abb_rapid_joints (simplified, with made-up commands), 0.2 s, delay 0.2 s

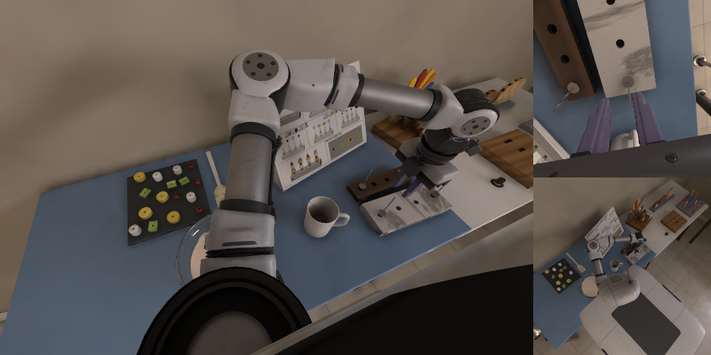R joints 18 109 94 103 73 82 -28, 407 -469 152, 0 0 -100, -100 3 0, 25. Torso joints 681. Base. Head -22 52. Camera 239 -28 606, 57 -23 -79, -38 -93 0
MoveAbsJ [18.5,108.8,94.2,103.0,72.6,82.1,-27.6], v10, fine, tool0;
g_MoveTo 24.8;
Set_torso [681.2];
Set_base [0.0,0.0,0.0];
Set_head [-22.0,52.0];

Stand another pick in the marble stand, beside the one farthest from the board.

MoveAbsJ [28.3,105.6,97.4,81.1,73.6,85.5,-15.8], v500, fine, tool0;
Set_base [0.1,-0.1,0.0];
